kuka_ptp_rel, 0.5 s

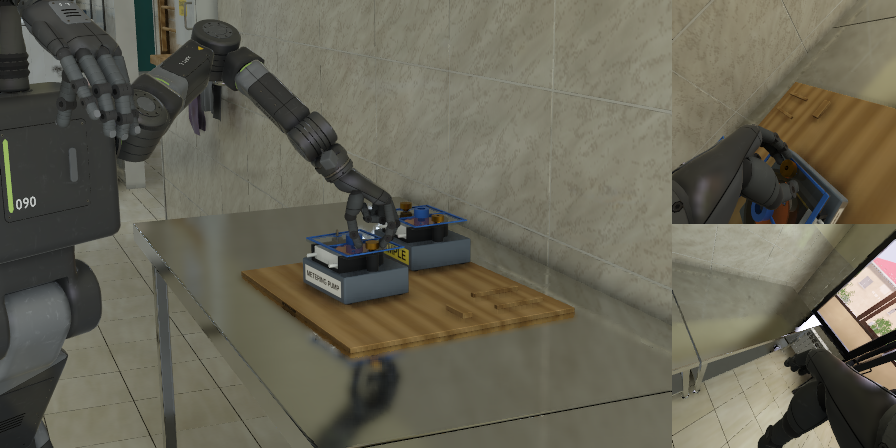R joints 113 42 -66 97 -99 105 -129, 460 -197 452, 0 0 -100, 100 0 0, 96, tips 15 -12 123, 21 106 124, 4 106 125, -13 107 122, -28 104 102. L joints 48 120 -74 126 52 -46 80, 252 565 122, -1 -1 -100, -69 -73 1, 30, tips 15 -24 125, 24 -69 125, 7 -69 125, -10 -40 66, -22 -39 60. Torso joints 359. Camera 1436 -937 616, -63 74 -23, 77 64 -2

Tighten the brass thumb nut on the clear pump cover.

R: PTP_REL {A1 0.05, A2 0.07, A3 0.05, A4 0.17, A5 0.07, A6 0.07, A7 0.11}
L: PTP_REL {A1 0.31, A2 -14.44, A3 8.94, A4 -3.49, A5 5.85, A6 -38.58, A7 34.31}
L: GRIP(30.0)
